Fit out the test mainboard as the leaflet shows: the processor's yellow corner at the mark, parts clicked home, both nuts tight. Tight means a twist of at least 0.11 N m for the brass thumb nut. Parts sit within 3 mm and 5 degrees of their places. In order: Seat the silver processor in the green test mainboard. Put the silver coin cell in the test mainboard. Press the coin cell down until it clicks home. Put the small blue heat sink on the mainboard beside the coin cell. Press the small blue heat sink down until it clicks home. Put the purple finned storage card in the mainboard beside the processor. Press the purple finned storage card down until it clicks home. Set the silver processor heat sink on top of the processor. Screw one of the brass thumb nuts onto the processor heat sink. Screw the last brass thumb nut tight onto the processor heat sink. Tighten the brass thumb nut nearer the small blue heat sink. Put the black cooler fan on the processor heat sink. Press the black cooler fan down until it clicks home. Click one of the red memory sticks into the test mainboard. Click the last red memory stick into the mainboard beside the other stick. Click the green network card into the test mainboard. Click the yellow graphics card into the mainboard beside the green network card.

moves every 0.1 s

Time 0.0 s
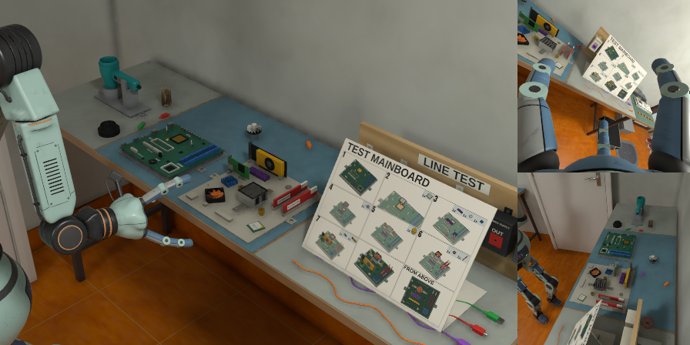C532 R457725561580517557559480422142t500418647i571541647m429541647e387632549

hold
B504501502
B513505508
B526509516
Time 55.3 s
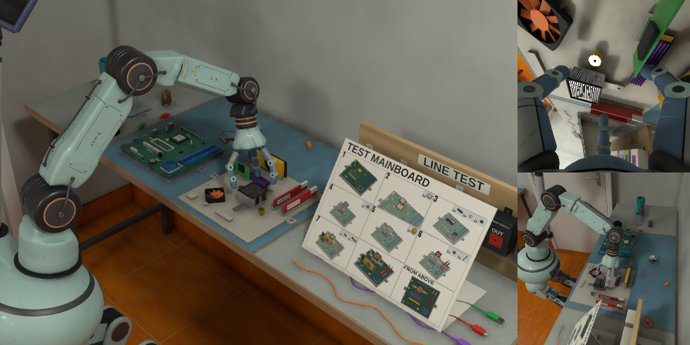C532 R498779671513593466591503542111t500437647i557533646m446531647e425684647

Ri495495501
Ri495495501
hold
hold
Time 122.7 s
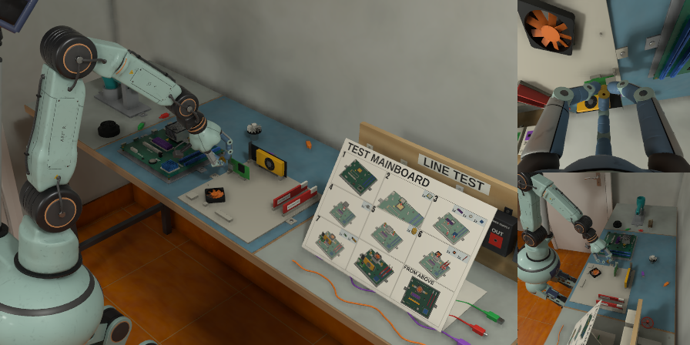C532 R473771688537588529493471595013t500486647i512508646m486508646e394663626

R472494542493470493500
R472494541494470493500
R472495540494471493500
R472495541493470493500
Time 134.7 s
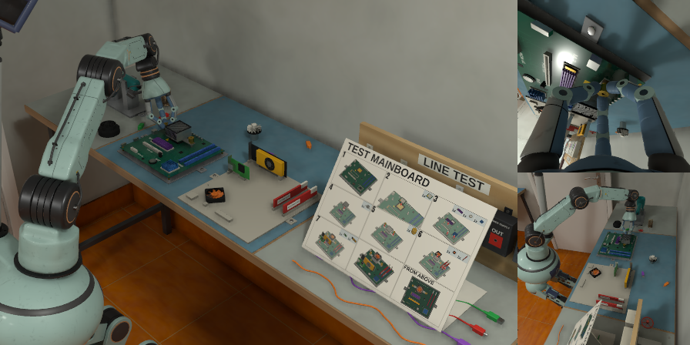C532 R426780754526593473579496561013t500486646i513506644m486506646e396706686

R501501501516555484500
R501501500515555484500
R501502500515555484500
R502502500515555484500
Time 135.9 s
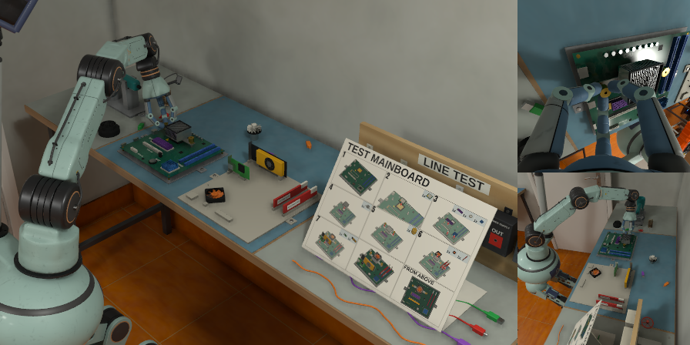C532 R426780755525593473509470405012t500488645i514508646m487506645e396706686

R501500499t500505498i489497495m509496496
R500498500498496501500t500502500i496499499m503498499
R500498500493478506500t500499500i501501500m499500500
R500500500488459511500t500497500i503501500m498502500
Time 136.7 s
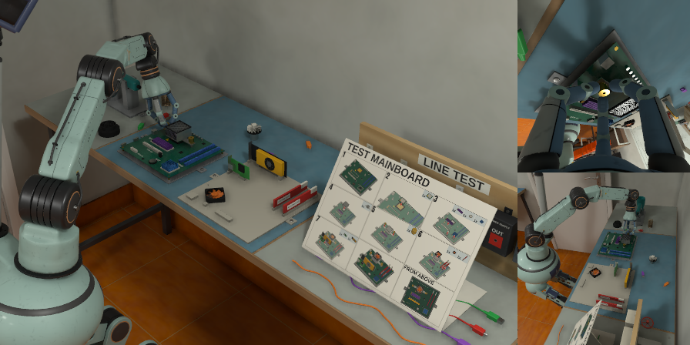C532 R426779755526593473588466468019t500484645i517509647m484508645e396706687

R500500500485448515500
R500500500486449515500
R500500500486449515500m501499500
R500500500485448515500
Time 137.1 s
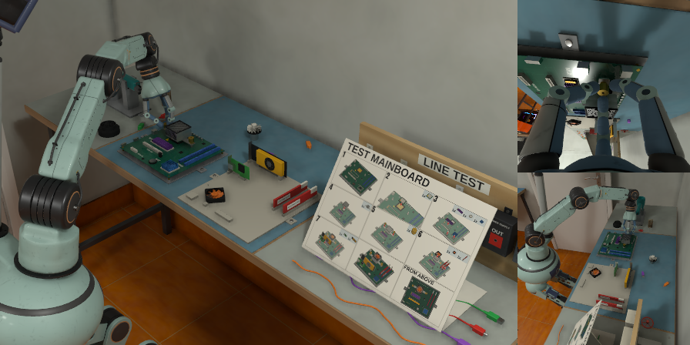C532 R426779755526593473589488545019t500484645i517509647m485507645e396706686

R500500500485448515500
R500500500486449515500
R500500500486449515500
R501500500485449514500
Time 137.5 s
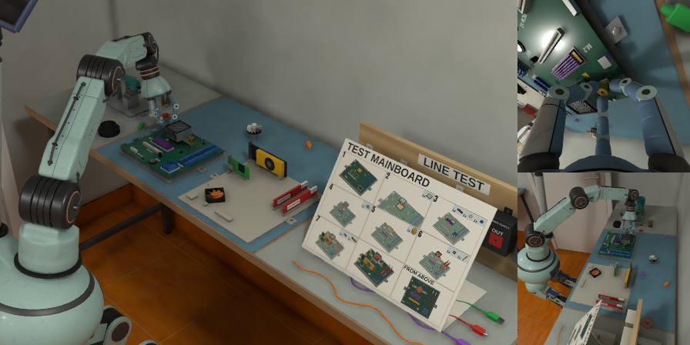C532 R426779755526593473532518593019t500483645i517509647m485507645e396705686

R501501500485448515500
R500501500485448515500
R500500500486449515500
R500500500486448515500
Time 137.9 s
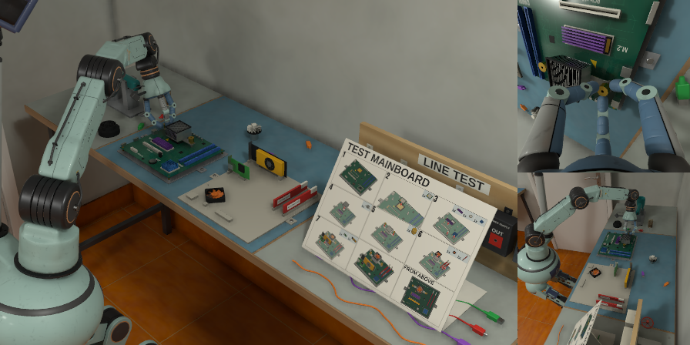C532 R426779755526593473454536581019t500483645i517509647m485507645e396706686

R500500500486448515500
R500500500485448515500
R500500500485449514500t500501499
R500500500486449514500
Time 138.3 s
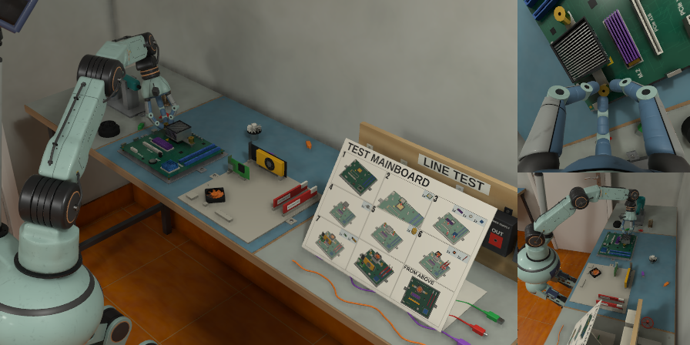C532 R426779755526593473406531517018t500484645i517509647m485507645e396706686

R500500500486448515500
R500500500485448515500
R500501500485448515500
R500501500485448515500t500500501
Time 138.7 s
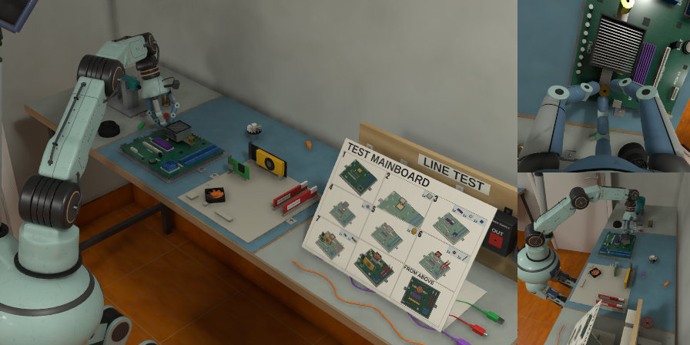C532 R426780755526593473414509450018t500484644i517509647m485507645e396706687

R500501500486448515500
R500502500487451514500
R500502500491470509500t500499500i501501500m500501500
R500501500497489503500t500498501m499502501
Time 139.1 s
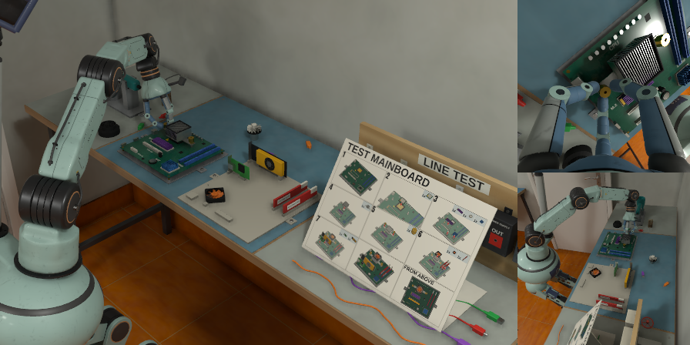C532 R426780755525593472463483409019t500484645i517509647m485507645e396706687

Rt500497501m498502501
Rt500497501m498502501
Rt500503501i495498500m502500501
hold
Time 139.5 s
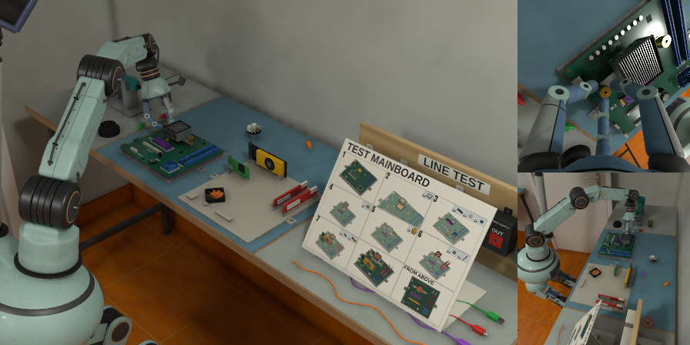C532 R426780755526593473464483408019t500483647i516509647m484509646e396706686

R501501500500501500500t500504500m503499501
R500501500500502499500t500505500i500500499m504498501
R500501500502507498500t500505500m499500500
R500500500507525493500t500502499i495497498m503498498
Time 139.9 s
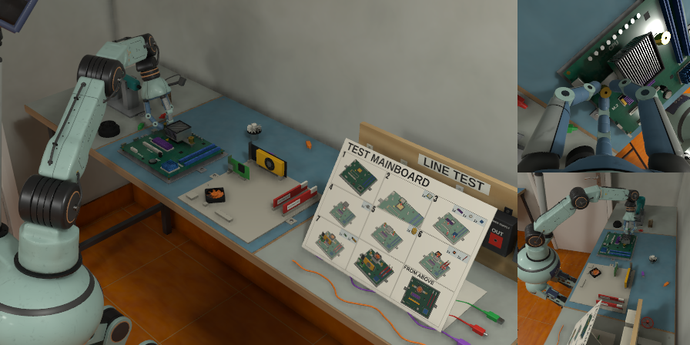C532 R427780755526593473455487412016t500487648i516509647m486509647e396706687

R500500499512544487500t500505496i488494495m508495495
R500500499515553485500t500509494i484492492m514490491
R500500500516555484500t500511494i484493492m513486491
R500500501516556484500i486495493m509483492
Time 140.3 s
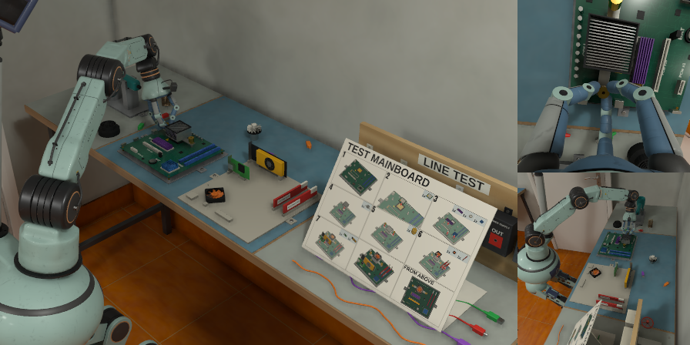C532 R426781754526593473406517470012t500485647i513506646m491511645e396705686

R500500502515555484500t500512494i487496494m506486495
R501499501516556484500t500512494
R501499501516555483500m505487495
R501499501516556483500
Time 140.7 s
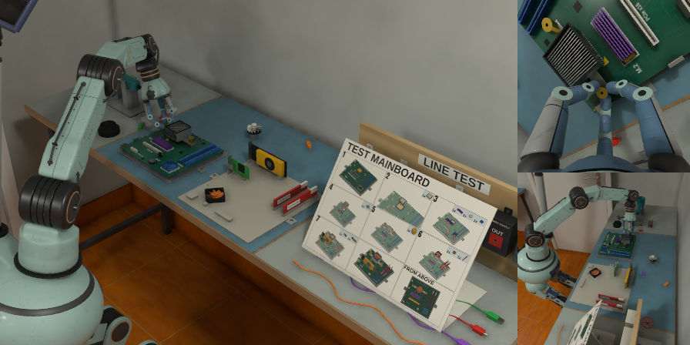C532 R426781754526593473423536552012t500484647i511506645m489509645e396705686

R501499501515555484500i489497495m506485494
R502499501515555484500
R502499501516556483500i491497497
R502499500516556483500
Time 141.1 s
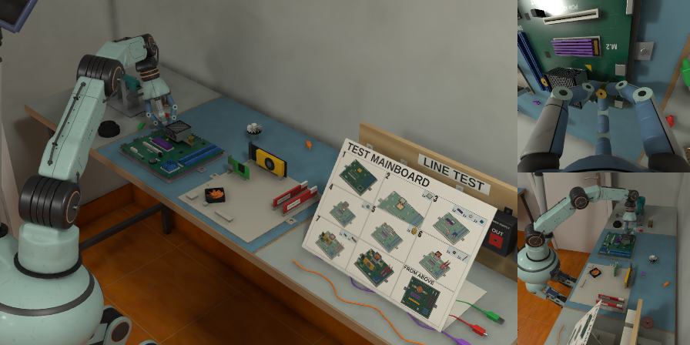C532 R426781754526593473485531594012t500484647i510506644m487506646e396706686

R502500500516555484500
R502500500515556484500t500514493i493495497m510489493
R502500500515556483500
R501500499515556483500t500513494m512488492
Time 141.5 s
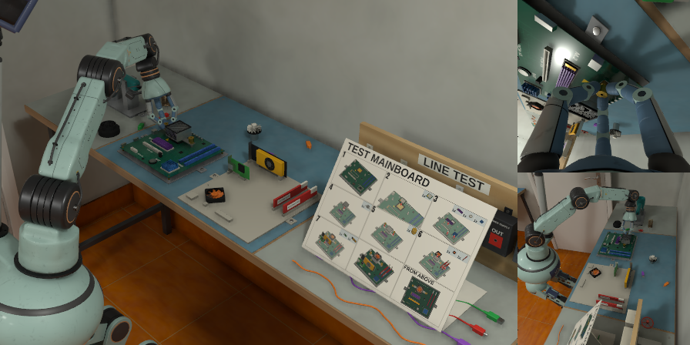C532 R426781755526593473572500569012t500486646i510507645m485507647e396706687

R501500499515555484500
R501500499516555484500
R501501499516555483500
R501501499515556483500
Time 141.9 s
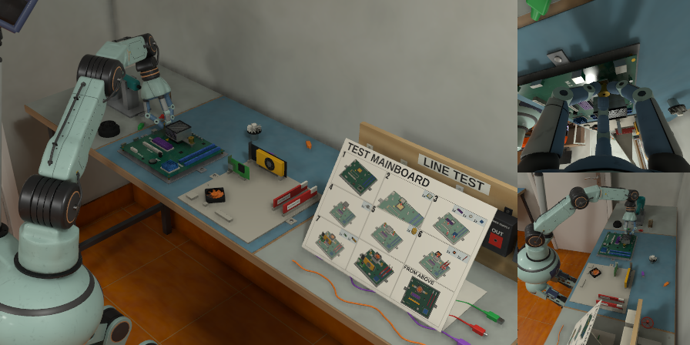C532 R426780754526593473595471492012t500487646i512507647m485505647e396705686

R501501500515556484500i491494495m513487490
R502501500515556484500t500510495i488493494m513493492
R502501499515555484500
R502500499515555483500i486492492m512500496
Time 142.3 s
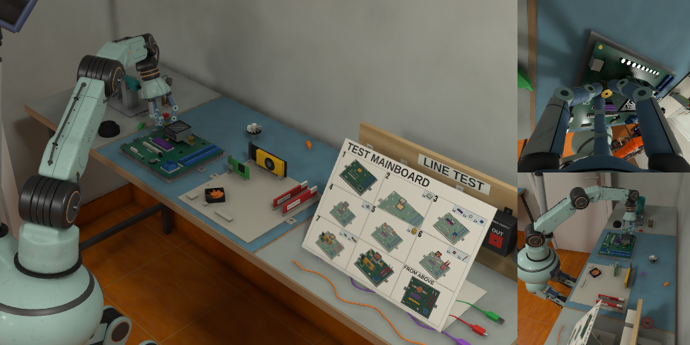C532 R426780755525593473548464420010t500489645i514507648m487499644e396706687

R502500499514551484500t500508496i485492491m510503497
R502500499509533490500
R502500498503512496500i484495492m511502496
hold
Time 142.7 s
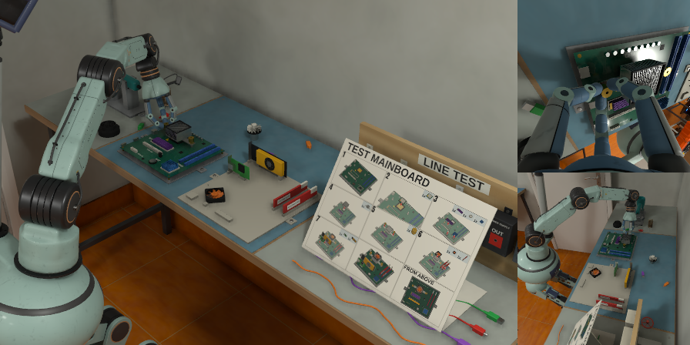C532 R426781755525593473509470405010t500489645i516505648m488501644e396706687

hold
R502498499t500506497i487496493m507500497
R502497499499496501500t500502499i495499498m503501499
R501497499494478506500t500499500i501500500m499500500
R501497499489459511500t500497500i503501500m498502500
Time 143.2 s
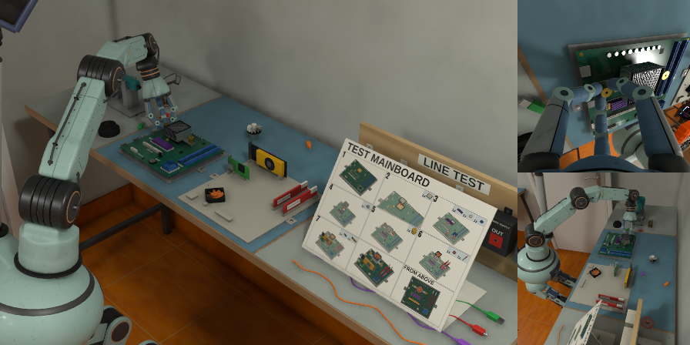C532 R426780755525593473522467408012t500488645i516505648m487501644e396706687

R501498499486449514500t500496500i504502500m497503500
R501499499485447515500
R501500500485447515500t500498500m499503500
R500500500485448515500
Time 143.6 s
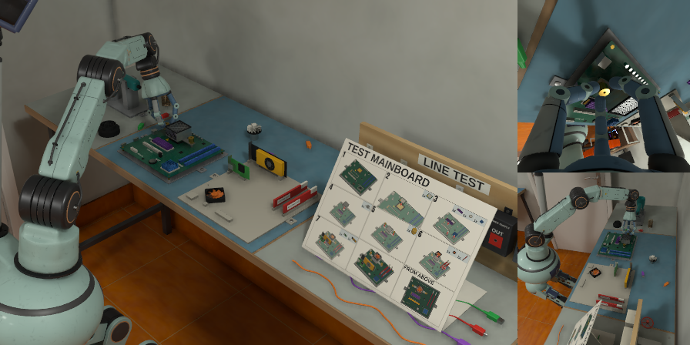C532 R426780755526593473584465458020t500484645i520507648m483503644e396706687

R500500500486449515500
R500500500486449515500
R500500500486449514500i501501500m501500500
R500500500486449514500t500498500i500502499m500502501
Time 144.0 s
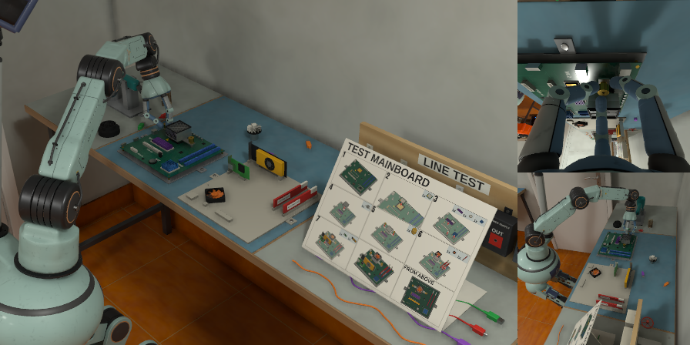C532 R426780755526593473592485536021t500484645i520507648m483505645e396706686

R500500500485448515500t500498501i499502499
R500500500485448515500m500502501
R500500500485449515500t500498501i499501500m499502501
R500500500485448515500i499501500m499503501
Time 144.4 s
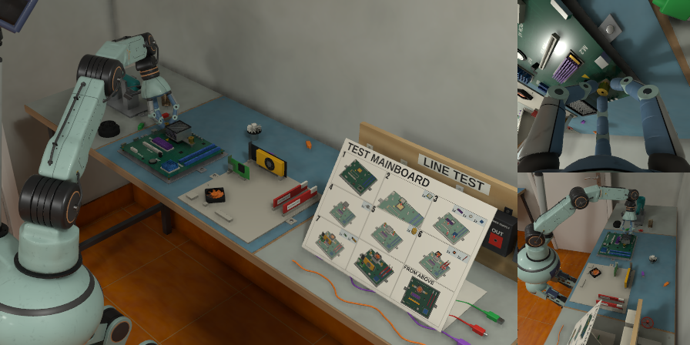C532 R426780755526593473550511586022t500482646i519509647m483507646e396706686

R500500500485448515500i499501500
R500500500485448515500
R500500500486448515500
R500500500486449515500i499500499m500501500
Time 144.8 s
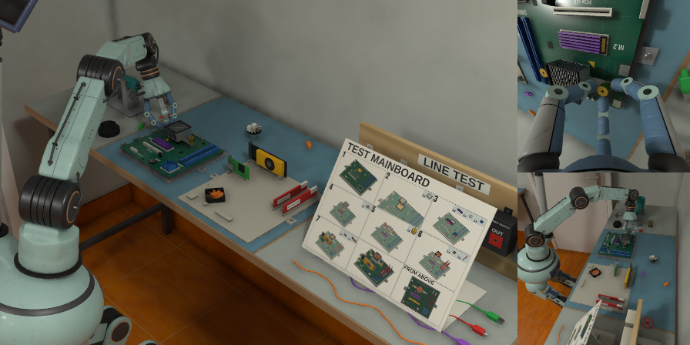C532 R426780755526593473462535586024t500480646i519510647m483509646e396705686

R500500500485449515500t500499500
R500500500485449515500
R500500500486449514500
R500500500486448514500
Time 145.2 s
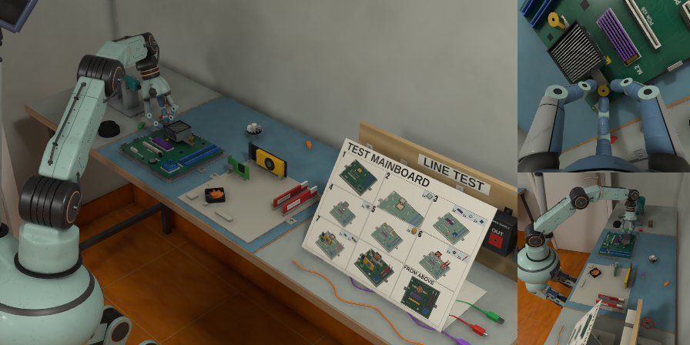C532 R426780755526593473409533526024t500480646i518510646m483510646e396705686

R500500500486449515500
R500500500485449515500
R500500500485448515500
R500500500486448515500
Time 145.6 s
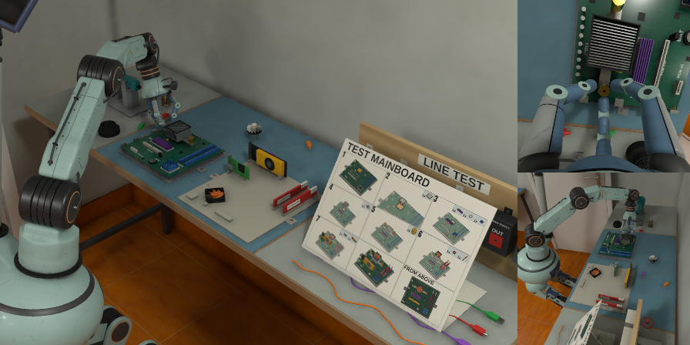C532 R426780755526593473410513458024t500479646i518510646m483510646e396706687

R500502500486448515500
R500503500486452514500
R500502500491470508500
R500501500497489503500
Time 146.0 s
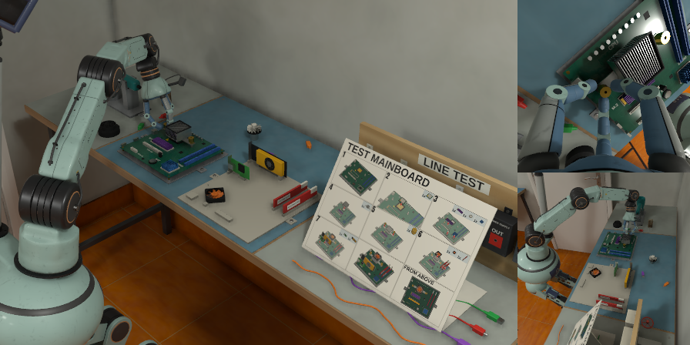C532 R426780755526593472462483409024t500479646i518510646m483510646e396706687

hold
R500500500
Rt500504500i497498500m504498500
hold
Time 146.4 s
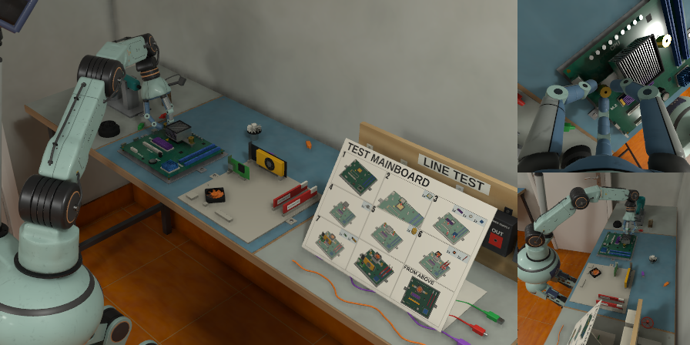C532 R426780755526593473464483408021t500481646i517509646m484509646e396706687

R501501499t500504500m504498500
R501501499501502499500t500504500i501501500m504498500
R500501500502507498500t500504500m499500500
R500501500507525493500t500504500
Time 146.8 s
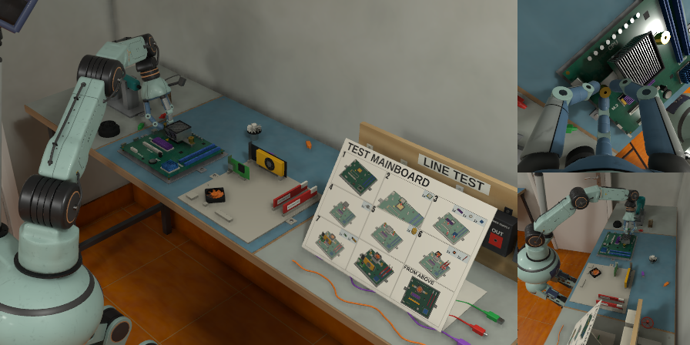C532 R426781754526593473459485410017t500485647i516509646m486508647e396706687

R500500500513544487500t500502499i495498499m504497498
R500500499515554485500t500505497i490494496m511493495
R500500499515555484500t500509494i486492493m516491491
R501500500515555484500t500510495
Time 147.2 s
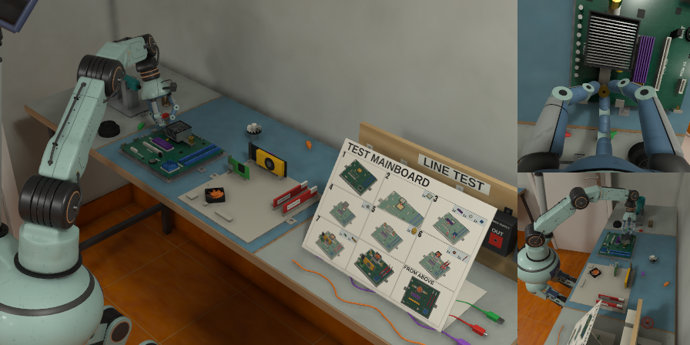C532 R426781754526593473406517470014t500485646i514507646m489508646e396706687

R501500500516555484500i488495494m512491493
R501499500516555484500t500510495i488496494m510491494
R500499500515555484500
R500499500515555484500t500511494i488497495m510490494
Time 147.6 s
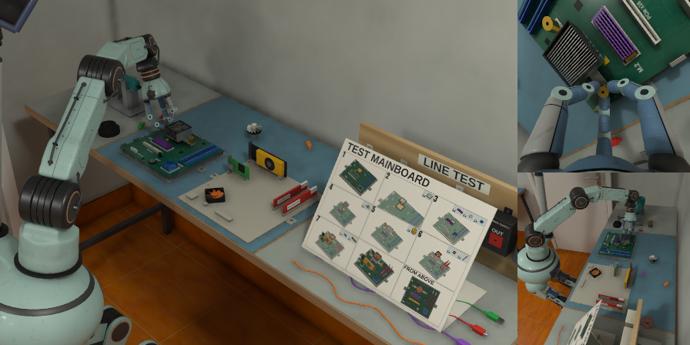C532 R427781754526593473422536552013t500485646i514506644m489508646e396706686

R500499500516555484500
R500500500516556484500
R500500500515556484500i490498496
R500500501515556483500
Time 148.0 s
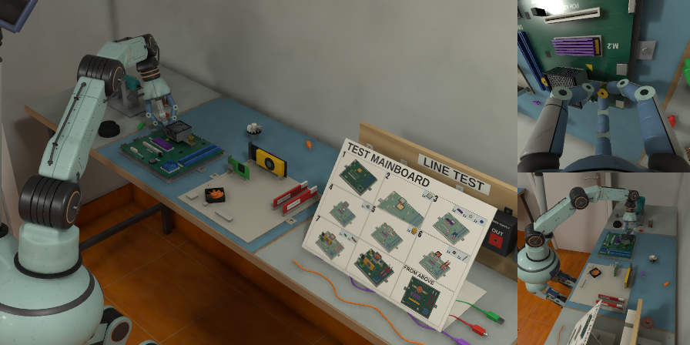C532 R427781754525593473496529596013t500485646i513506644m487506646e396706686

R500500501515556483500
R500500500516555484500i491498497
R500500500516555484500
R500500501516555484500i492498498m514492492
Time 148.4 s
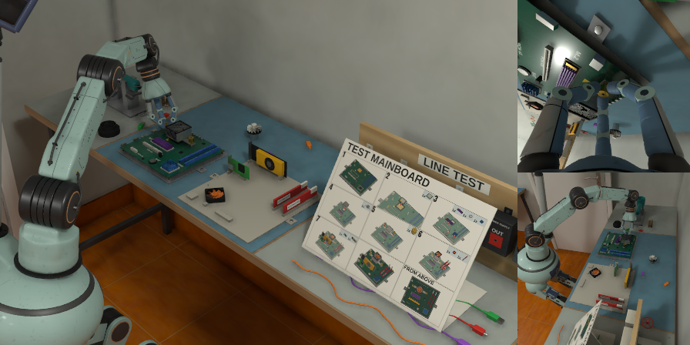C532 R426781754526593473573500569012t500486645i513507644m486506647e396705686

R500500501515556484500
R500500501515555484500t500509496m515491491
R501501501515555483500
R501501501516556483500
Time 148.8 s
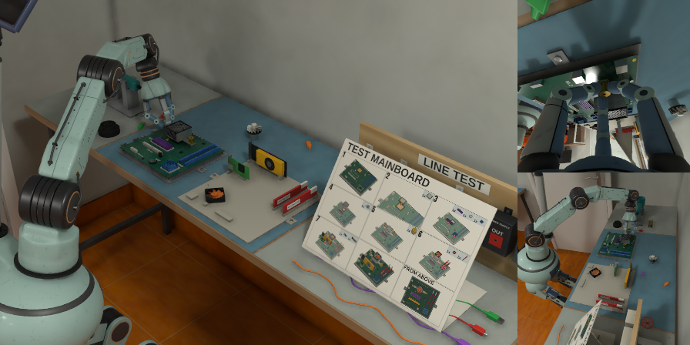C532 R426780754526593473595471492012t500487645i513507646m486506647e396706687

R501501501516556484500i490497495m516491490
R501501500516555484500
R501501500515555483500
R502501500515556483500
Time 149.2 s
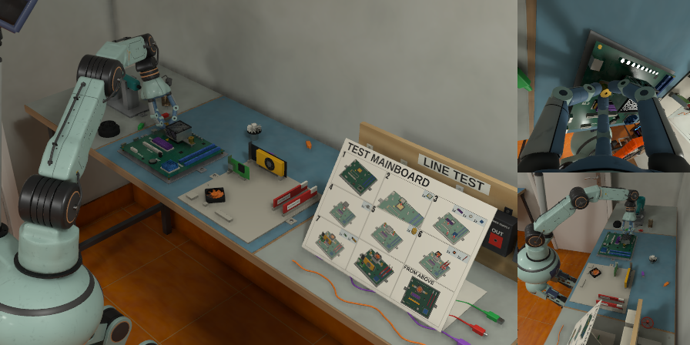C532 R426781755526593473548463420012t500488644i514508646m487506646e396706687

R502501500514552485500t499507497i488495493m514492491
R502500499509532491500
R501501499503511496500
R501501499i486496493m513493493
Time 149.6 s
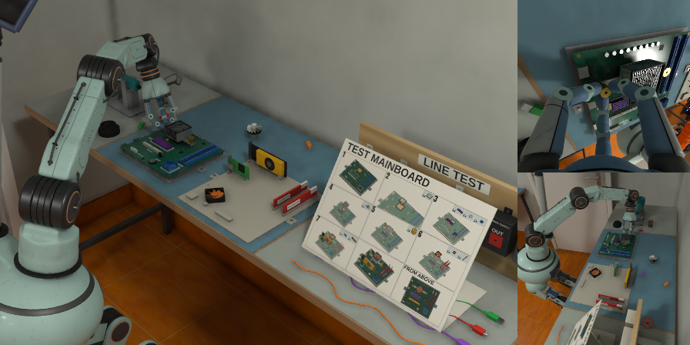C532 R426780755525593473509470405012t500488645i515508646m488506645e396706686

hold
Rt500505498i489497495m510495495
R501499500t500502499i496499498m503498498
R501497500499496501500t500499500i501500500m499500500
R501498500494478506500t500497500i503501500m498501500
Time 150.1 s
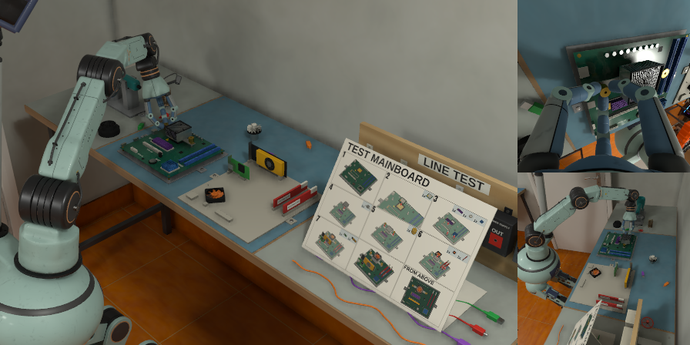C532 R426780755526593473515469406015t500486645i515508646m486507646e396706686

R500499499488459511500t500497500i503501500
R500500499485450514500i502501500m500501499
R500500500485449515500
R500500500486449515500
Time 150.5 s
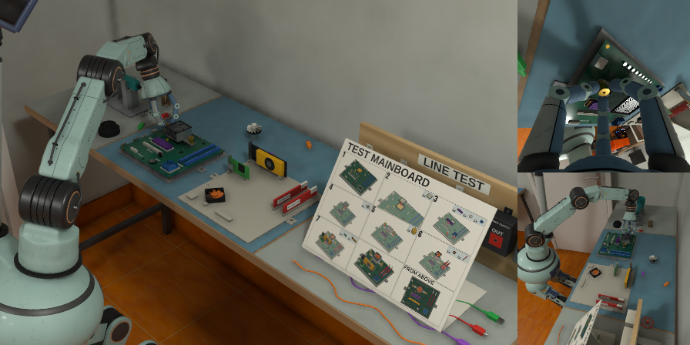C532 R426780755526593473578463450019t500484645i517509646m484507646e396706687

R500500500486449515500
R500500500485448515500
R500500500485449515500
R500500500485449515500
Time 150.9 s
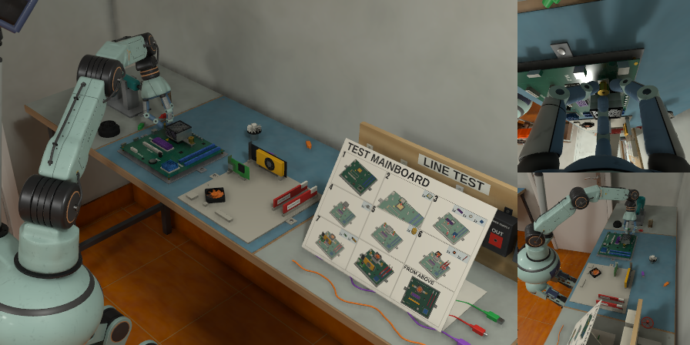C532 R426780754526593473595481526019t500484645i517509646m485508645e396706687

R500500500486448515500
R500500500486448515500
R500500500485448515500
R500500500485448515500
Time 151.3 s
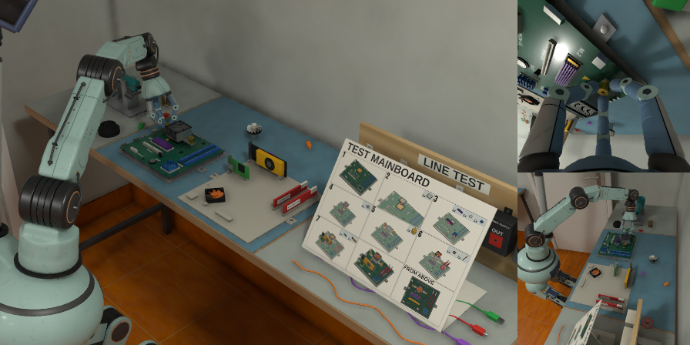C532 R426780755526593473550511586019t500483645i517509646m485508645e396705686

R500500500485449515500
R500500500485448515500
R500500500486448515500t500501499
R500500500486449515500
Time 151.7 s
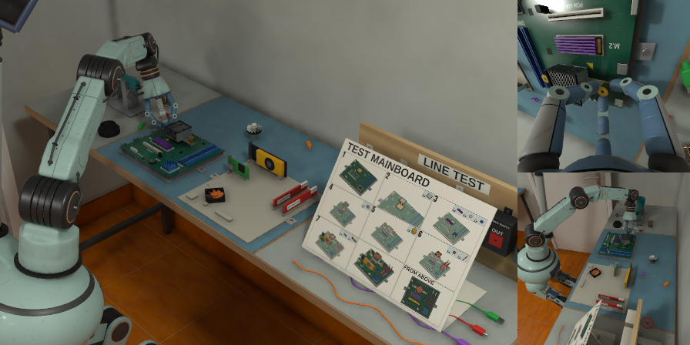C532 R426780754526593473472534590019t500484645i517509646m485508645e396705686

R500500500486449514500
R500500501485449514500
R500500500485449515500
R500501500485448515500t500499501m499501500
